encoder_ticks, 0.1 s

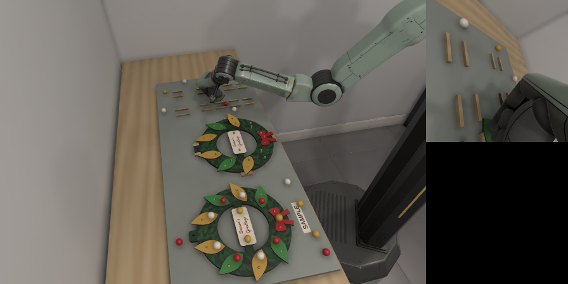R joints -9 28 78 -35 -81 21, 722 -25 896, -14 -35 -93, 93 -38 0, 0, tips 27 53 96, 23 57 148, 8 52 90, -13 48 80. Torso joints 688. Base. Camera 410 901 1636, 23 -65 -72, -95 -30 -3
1948,2363,2934,1649,1121,2288,0,27,53,96,23,57,148,8,52,90,-13,48,80,688,0,0,2048

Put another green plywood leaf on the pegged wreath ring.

1941,2392,2882,1646,1139,2308,0,28,54,97,24,52,147,8,53,89,-13,48,80,688,0,0,2048
